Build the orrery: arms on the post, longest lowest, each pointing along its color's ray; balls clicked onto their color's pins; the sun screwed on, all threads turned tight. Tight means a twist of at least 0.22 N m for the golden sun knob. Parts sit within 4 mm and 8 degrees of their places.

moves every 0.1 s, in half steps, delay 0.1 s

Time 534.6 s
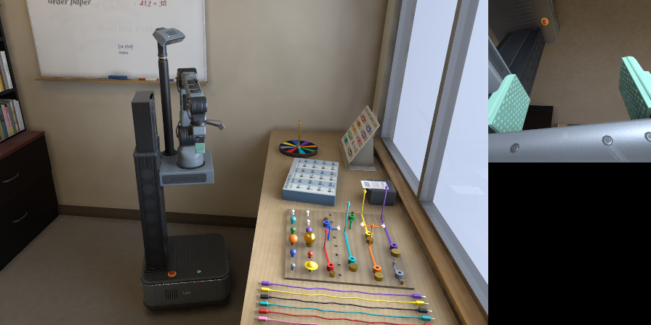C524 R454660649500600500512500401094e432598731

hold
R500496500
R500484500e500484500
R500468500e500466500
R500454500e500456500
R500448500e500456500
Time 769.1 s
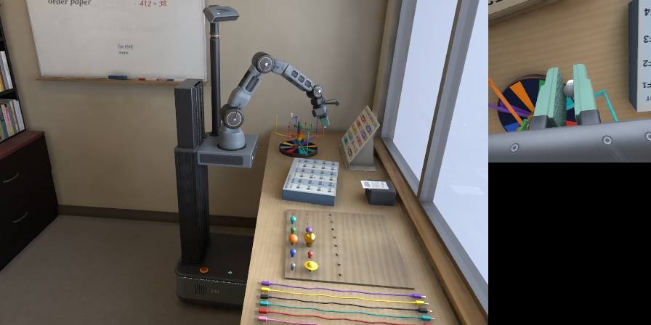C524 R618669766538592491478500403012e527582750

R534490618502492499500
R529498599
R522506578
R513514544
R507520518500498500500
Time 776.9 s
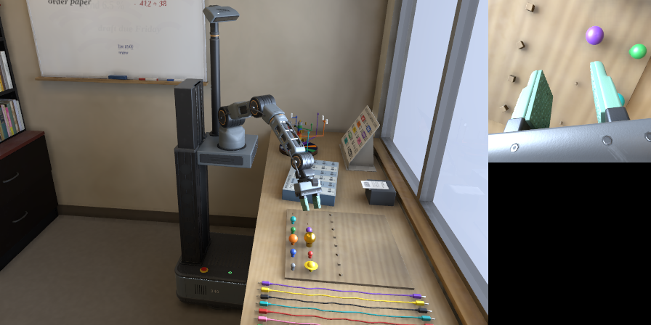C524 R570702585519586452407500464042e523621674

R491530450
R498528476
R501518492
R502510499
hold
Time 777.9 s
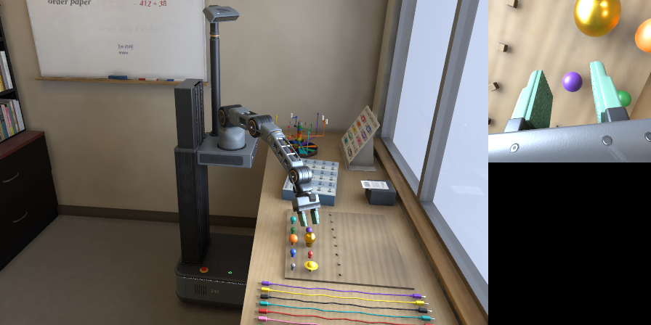C524 R567711573518585451406500465042e522640669

R502528499
R500516500
hold
hold
R500498500500500500460
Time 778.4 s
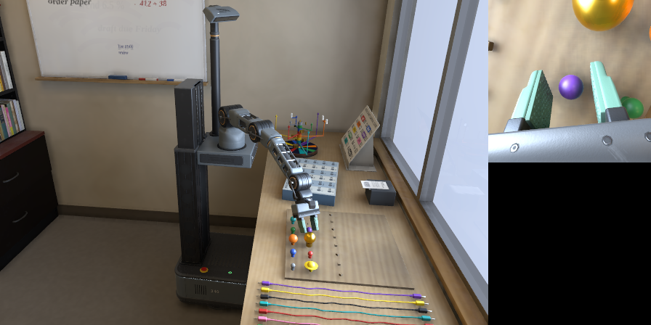C524 R568718573518585451406500465042e522645668

R500498500500500500460
R500500500500500500460
R500500500
hold
R500500500500500500466
hold
R500500500
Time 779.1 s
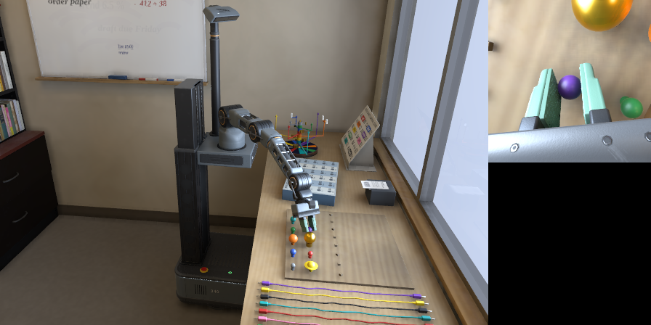C524 R568718573518585451406500465022e522645668

hold
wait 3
R500488500
R501476504
R505468522
R509470545
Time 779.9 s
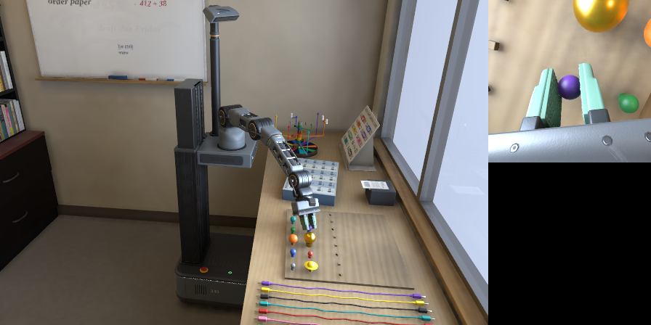C524 R568714574518585451406500465022e522643668

R513468568500498500500
R516468586501496502500
R522466607503492503500
R524468618505488506500
R525468626506484508500
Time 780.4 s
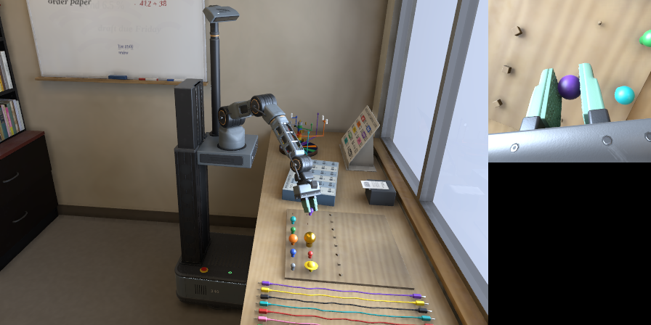C524 R572706596519586452408499461022e524617677

R525472626506480508500
R526472627508476509500
R526472630508472509500
R526474630509470508500
R527476631509468508500
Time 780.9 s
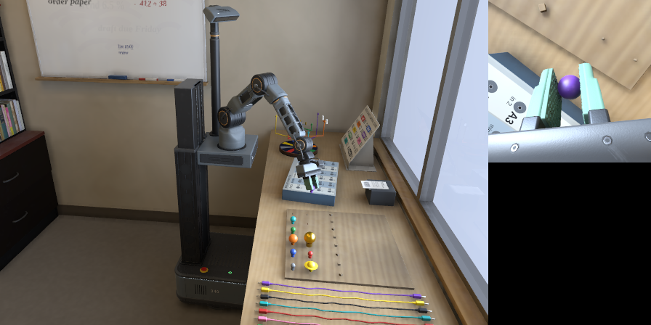C524 R579697629522589461419495442022e525597694

R529474630508466509500
R529474630508466509500
R526474630509466508500
R528476629510466505500
R528476629508466504500
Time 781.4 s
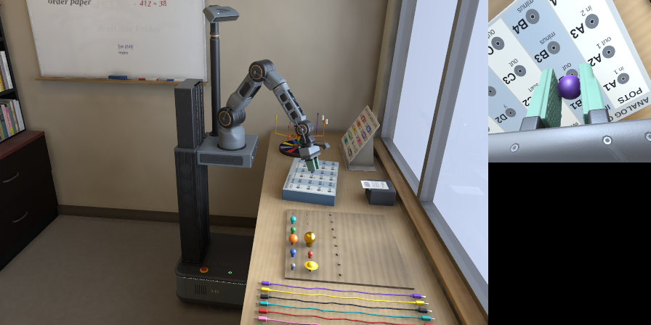C524 R585690664526593475440495420022e523585711

R529476630508466504500
R527476631507466502500
R529476633507466502500
R527474631507464502500
R529474630507464499500
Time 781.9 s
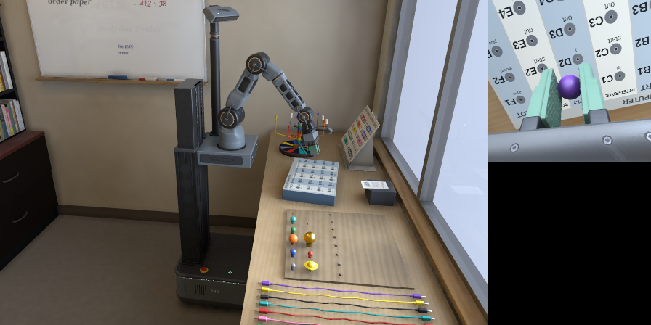C524 R592684699529595488467498406022e519579725

R529476630506466498500
R530476632506464498500
R530476632506464498500
R529474633506464495500
R529474630506466495500
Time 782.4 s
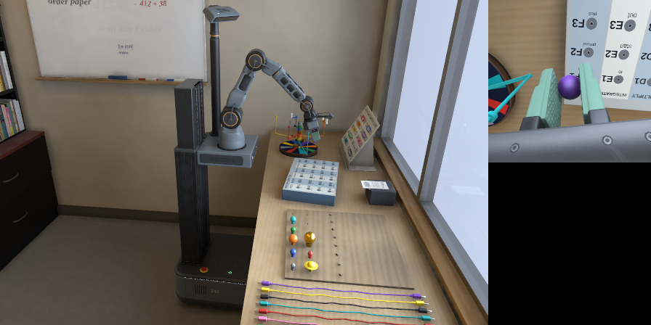C524 R599677733533595502498502400022e517576735

R530474634505466493500
R530476634505466493500
R529476633505466493500
R530476634505464490500
R530478632504466489500
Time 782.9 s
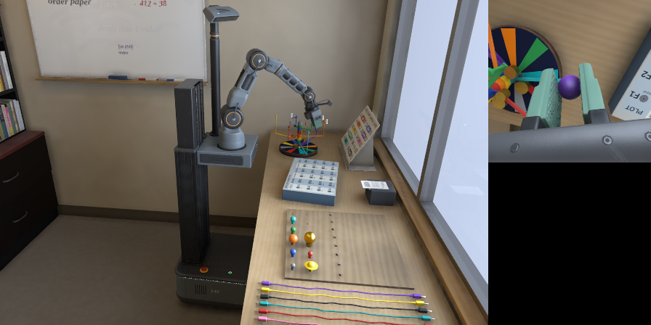C524 R606671768536592515529505404022e518577744

R529478633504466489500
R529480633504468489500
R530482634504470489500
R529482633504474489500
R528484636502478490500
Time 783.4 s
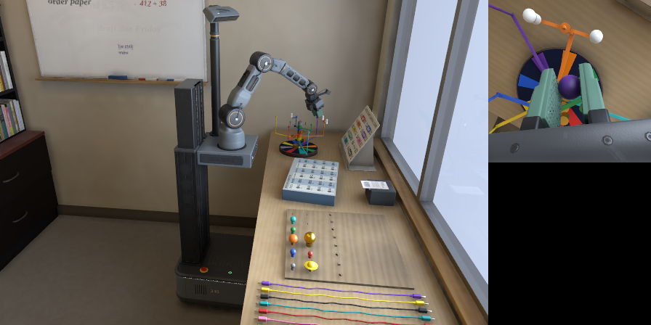C524 R613665802538588528555503417022e524582755

R529488633502484493500
R529492630502488493500
R528498626502490496500
R522508607
R517518582502498499500
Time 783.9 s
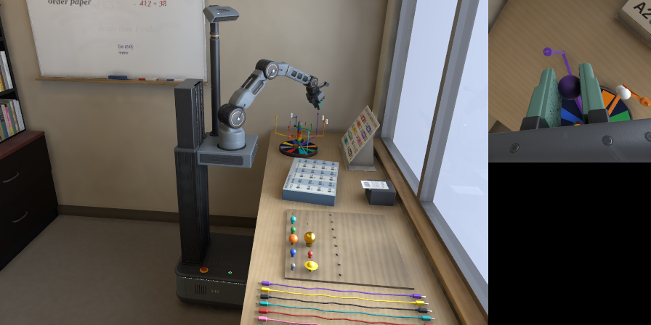C524 R620663836539586534565500424022e533594770

R510524549
R504526520
R502518506
R501508502
hold
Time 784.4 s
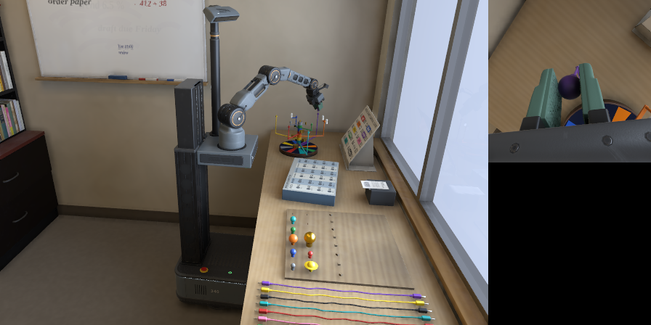C524 R622669845539585534565500424022e537603777

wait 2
R500506500
R501510502
R501510502
R500508500
R499508498
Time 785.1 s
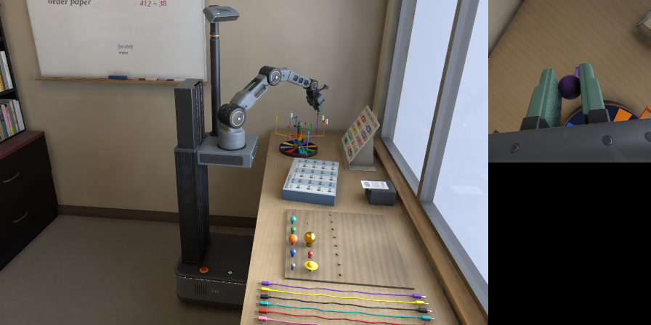C524 R622670845539585534565500424022e538604778

R500510500
R503514503497500503500
R505518506494500505500
R508522509492500506500
R509522508494500505500
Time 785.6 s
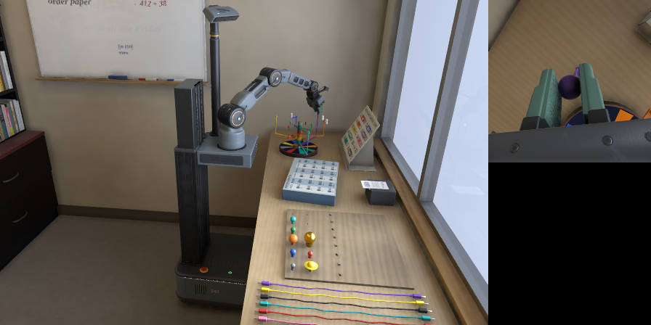C524 R622673846538587533565500424022e539607779

R508522506495500504500
R505526506495500504500
R504524505
R501516502
R499502496502500499500
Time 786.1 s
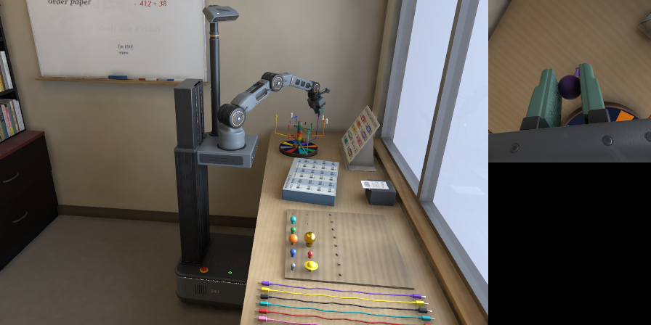C524 R624677848535589529565499424022e542613782

R495490491505500496500
R490478488508500494500
R487474485508500491500
R491480489
R499488496
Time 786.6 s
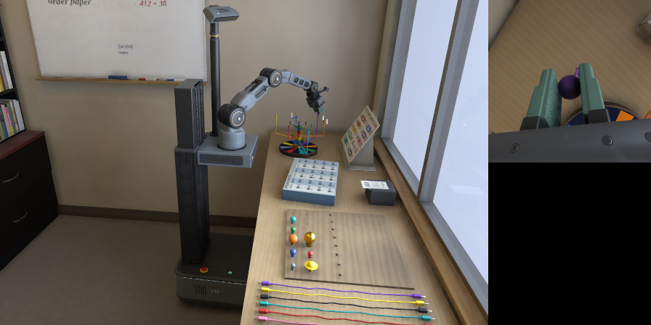C524 R622673846539586534565500424022e538605778

hold
hold
R500496500
hold
R500496500500500500511
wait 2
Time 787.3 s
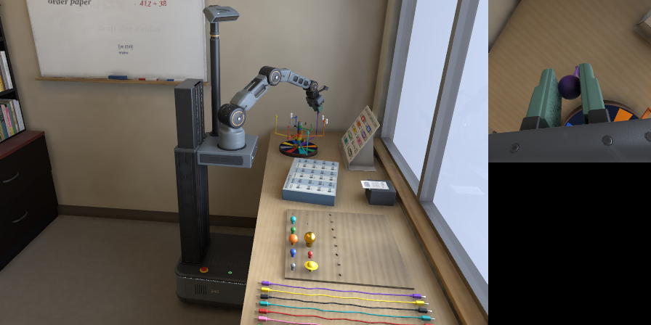C524 R621672845539586534565500424022e538604778

R501498502
hold
hold
R499500498
R499486498
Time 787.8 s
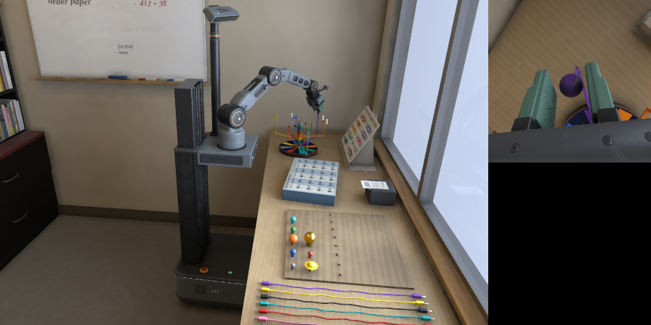C524 R622671845539585534565500424033e538604778

R499470498
R497456497
R491454489
R475460471498502504500
R457470450493504511500
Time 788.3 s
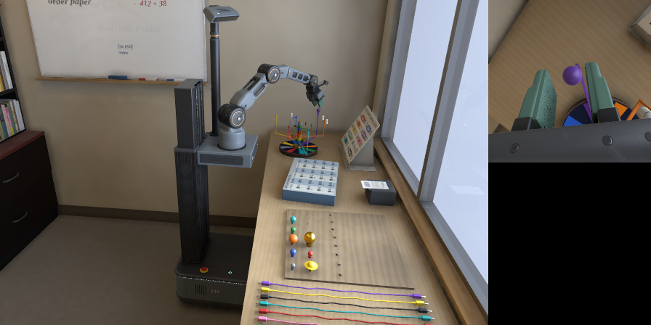C524 R620662843539586534565500424033e536601776

R444482434488508520500
R437494425482510528500
R433502421480512532500
R432506419480514532500
R432506419477514532500
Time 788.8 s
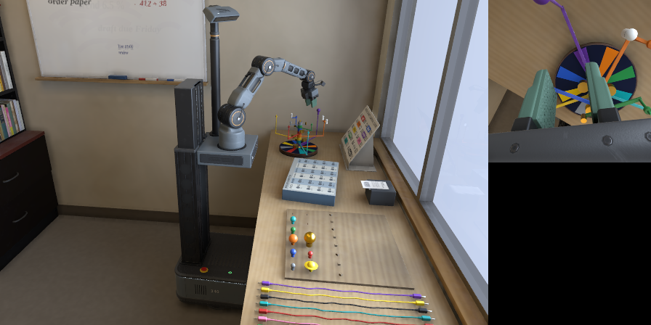C524 R605659825522596519558503418033e528589768

R433508421476514531500
R438508427479512525500
R444508434484510519500
R457508450489506512500
R472508466495502507500
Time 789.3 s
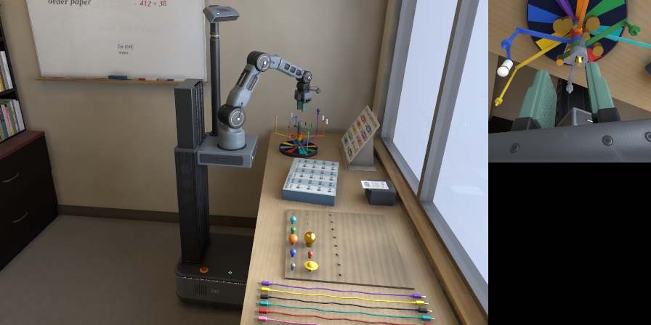C524 R588661806502600502548500412033e521582761

R486504483
hold
R500500500
hold
hold
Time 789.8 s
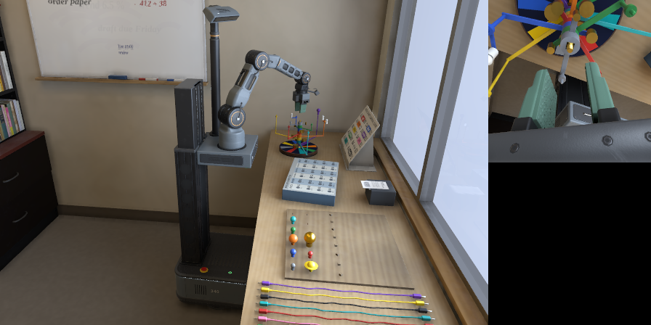C524 R586662803500600500548500412033e519581759

hold
B497500500
B489500501
B477500501
B465500502
B455500503
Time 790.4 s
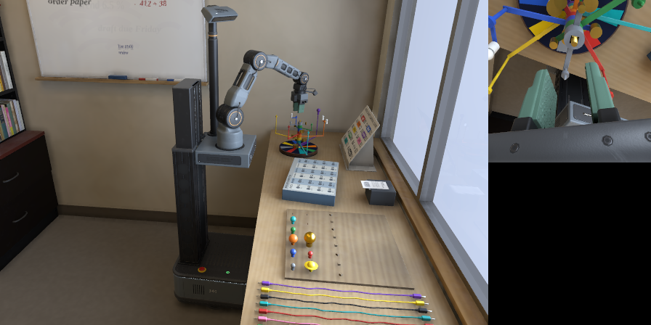C524 R582662804500600500548500412033e515581760

B447500503
B439500504
B435500504
B433500504
B435500504
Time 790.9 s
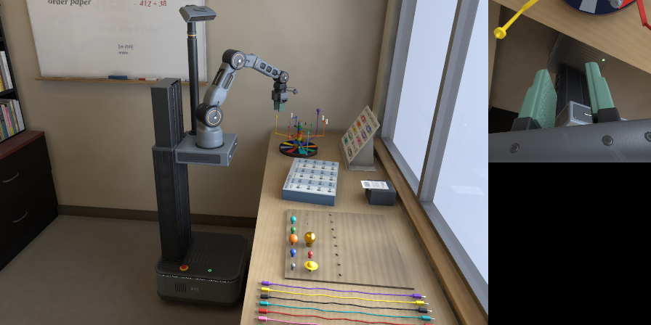C524 R552662809500600500549500413033e485581765

B438500504
B443500503
B451500503
B460500502
B471500502
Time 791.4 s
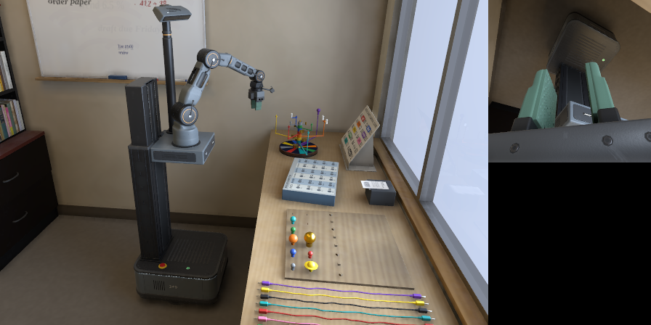C524 R519662815500600500550500413033e454581770

B483500501
B494500499
B501500492
B505500481
B507500469
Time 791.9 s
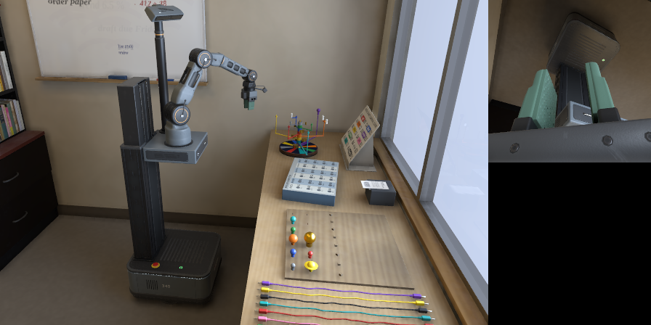C524 R511662816500600500550500413033e446581771

R503500497 B509499459
B510499451
R500500497 B512499443
B514499437
B516499431
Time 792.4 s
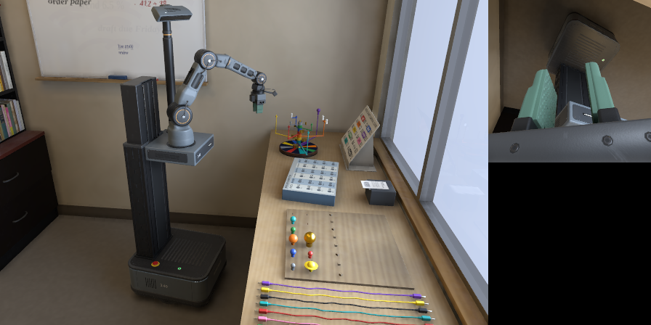C524 R525662797500600500536500407033e453581763

R503500497 B516499425
B517498422
B518498418
B518498418
B517498422
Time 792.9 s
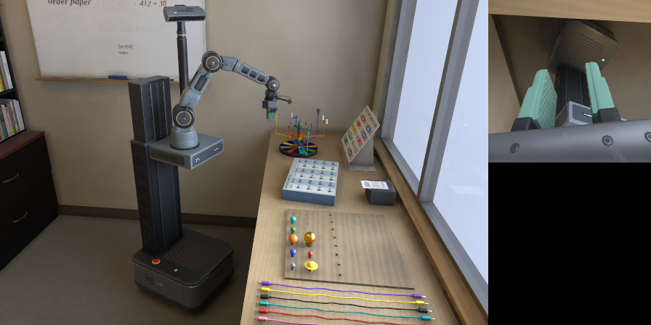C524 R541662757500600500508500400033e463581744

B517498422
B517498426
B515499431
R498500501 B514499437
B512499444
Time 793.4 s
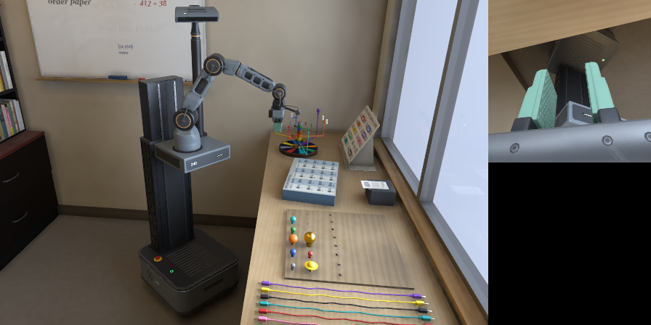C524 R546662714500600500480500402033e467581724

B511499451
B509499460
R500500503 B506499470
B504499481
B502499491
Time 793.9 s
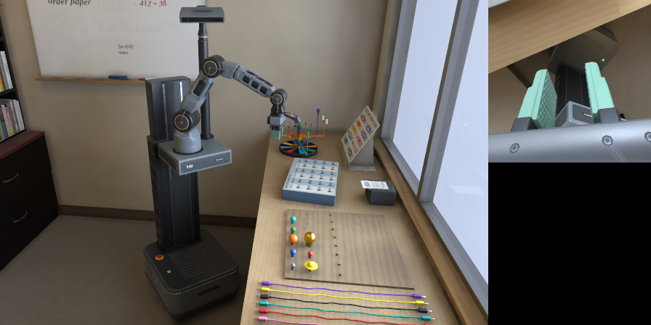C524 R543662689500600500464500407033e467581712

B503499504
R500498503 B508499518
B515500535
B522500551
R503502500 B527501564
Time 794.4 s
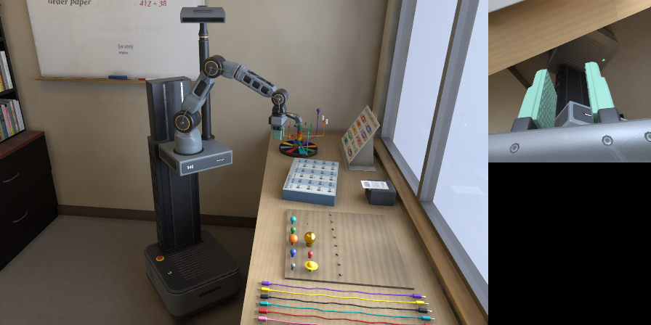C524 R546662689500600500466500406033e469581710

R501500502 B531502573
R501500502 B533502580
B534503581
B533503578
B531503572
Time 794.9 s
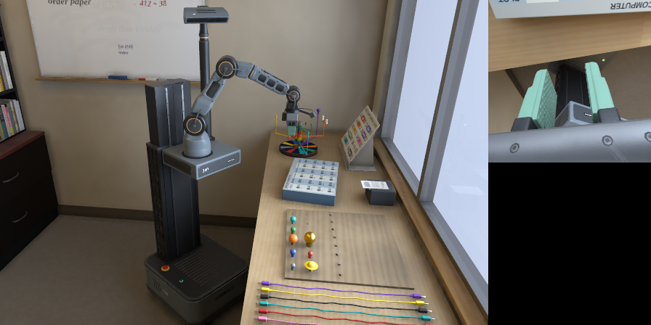C524 R563662708500600500490500400033e484581709

B526502561
B521502550
B515501535
R499500498 B509501519
hold
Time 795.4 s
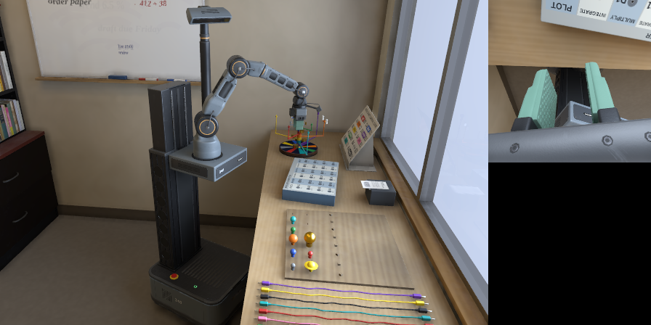C524 R573662727500600500511500401033e495581712

R497498497 B501501500
R499498498 B501501500
B502501503
B503501506
B504501508
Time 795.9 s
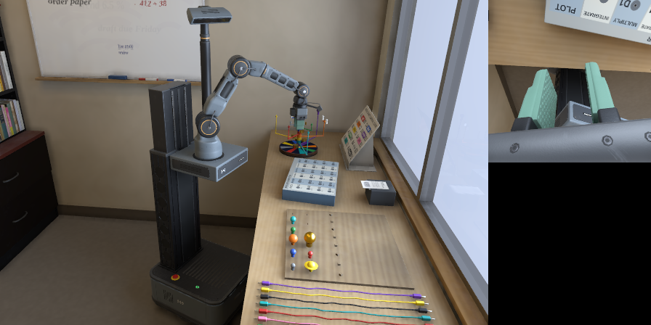C524 R574662728500600500512500401033e496581712

B504501509
B504501510
B505501512
B506501513
B507501514
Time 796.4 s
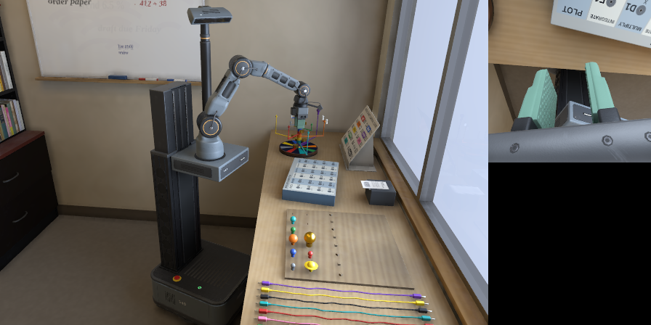C524 R575662732500600500516500401033e498581713

B507501514
B507501515
B507501515
B508501516
B508501516
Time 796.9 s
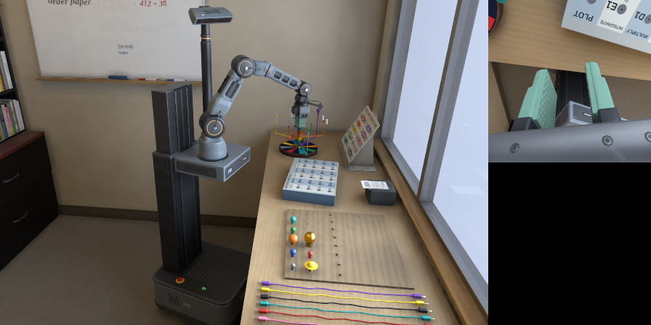C524 R577662737500600500522500402033e501581714

B508501517
B508501517
B508501518
B508501517
B508501517
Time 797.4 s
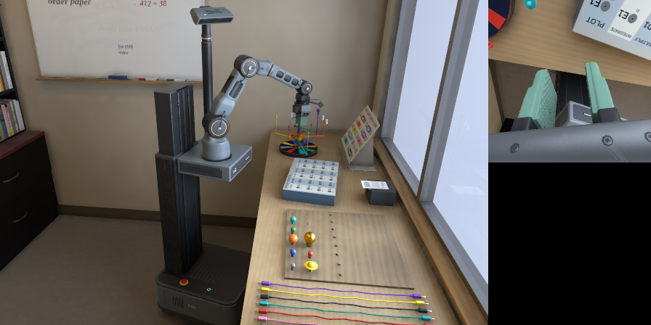C524 R579662744500600500528500404033e505581716

B508501517
B508501516
B507501515
B507501515
B506501515
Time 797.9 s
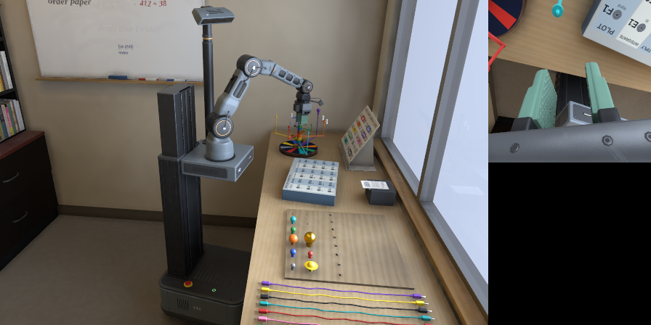C524 R581662750500600500534500406033e508581717

B506501514
B505501512
B505501511
B505501510
B504501509
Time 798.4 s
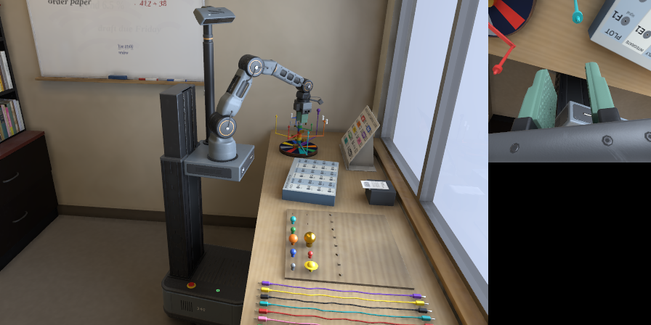C524 R581662755500600500539500408033e511581719

B503501507
B502501506
B502501505
B501501504
hold
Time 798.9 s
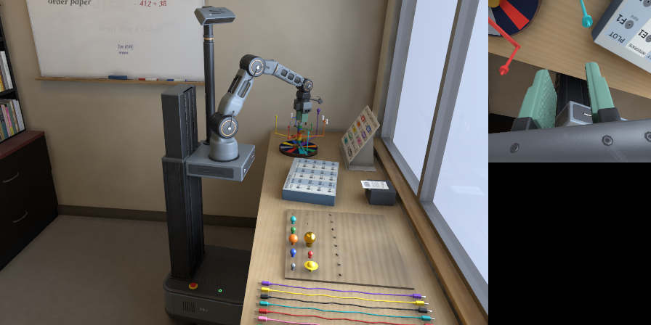C524 R582662758500600500541500409033e512581720

hold
B500500500
hold
hold
hold
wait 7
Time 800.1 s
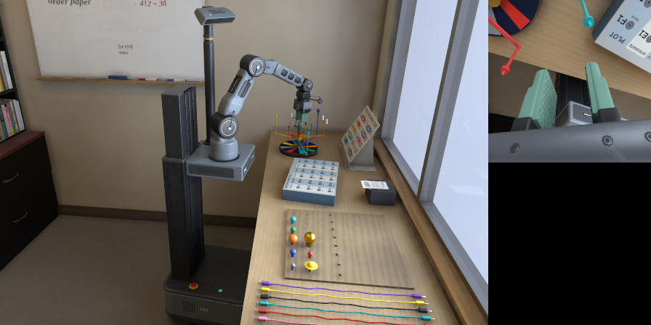C524 R582662758500600500541500409033e512581720

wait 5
B492500507
B478500520
R494498502 B462499538
B451497555
R495498504 B446496560
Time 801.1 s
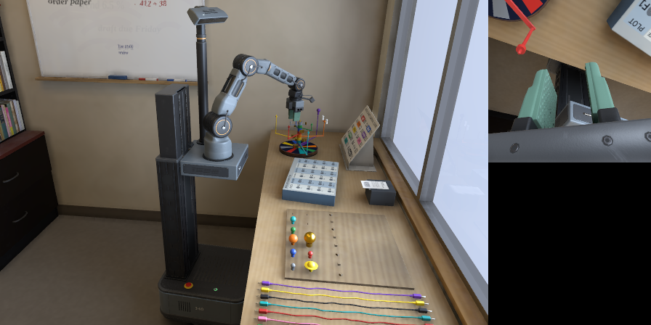C524 R568662767500600500546501411033e503581723

B447496555
B454497545
B466498533
B482498519
R505502496 B501498504
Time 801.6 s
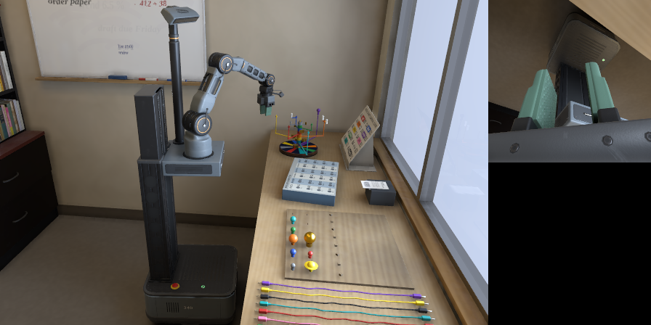C524 R532662788500600500560500420033e475581735

R507502496 B519498491
B534498483
B546497479
B554497478
B557497479
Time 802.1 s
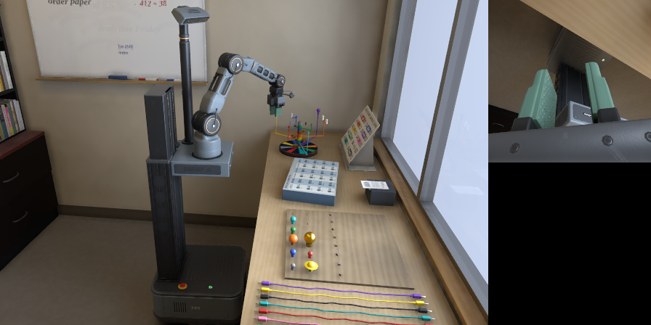C524 R552662782500600500556500417033e487581733

B554498483
B545498486
B533498490
B517499496
hold
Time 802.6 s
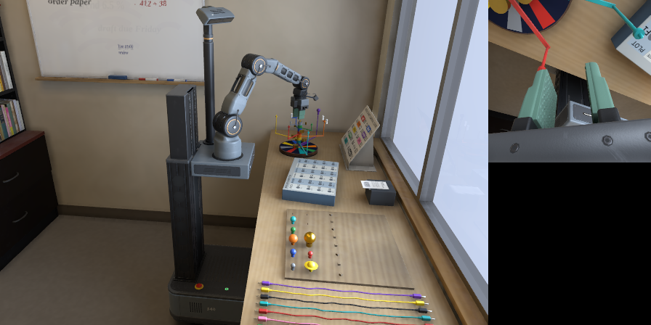C524 R581662772500600500551501414033e514581727

hold
hold
hold
hold
hold
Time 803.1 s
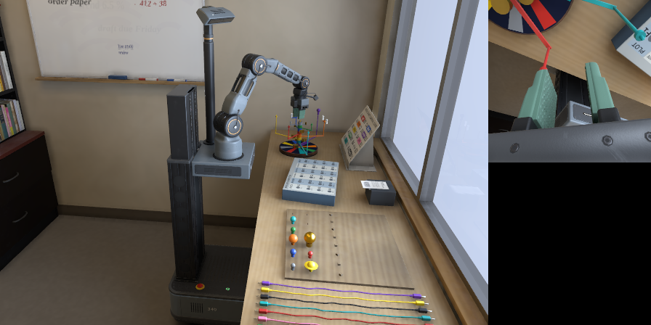C524 R579662773500600500551500414033e515581727

hold
hold
hold
R497502484500500500509 B500500500
R493506461
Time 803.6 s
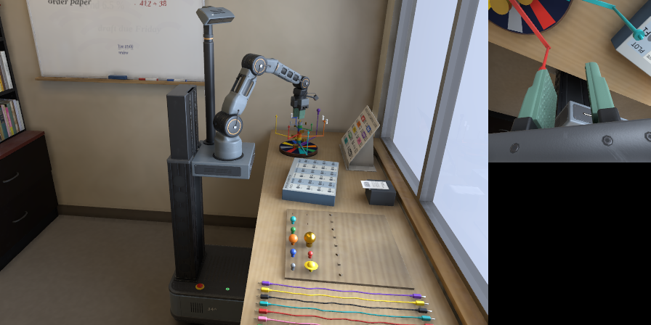C524 R580662773500600500551500414033e515581727

R489512431500504500500
R485518408500508500500
R484524388500514500500
R482526376500522500500
R478528372500530500500
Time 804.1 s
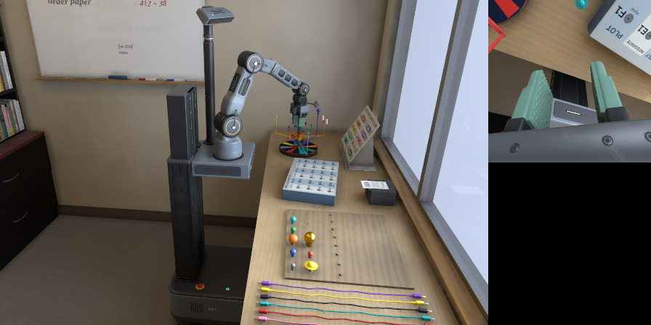C524 R576667750500600501544501410042e509576718

R478530372498534501500
R480530371497538500500
R481530369497538500500
R480530371500538500500
R480530371500540500500
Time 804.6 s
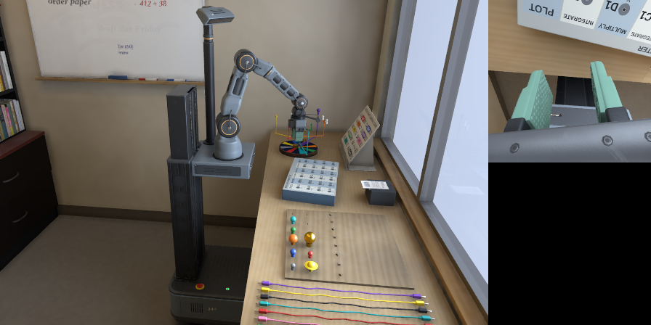C524 R571674715500600501513501401042e503573708

R481530369498540501500
R480530368497540500500
R481530369497538500500
R480530368498538501500
R481530369498540501500
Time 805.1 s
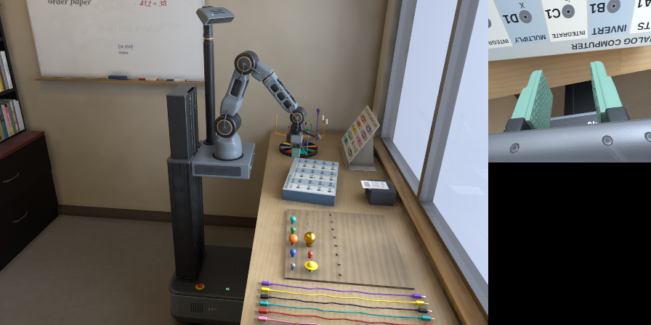C524 R565682680500600501477501403042e505574699

R480532368497540500500
R481532366497540500500
R481532366498540501500
R481534369498540501500
R481534369497538500500
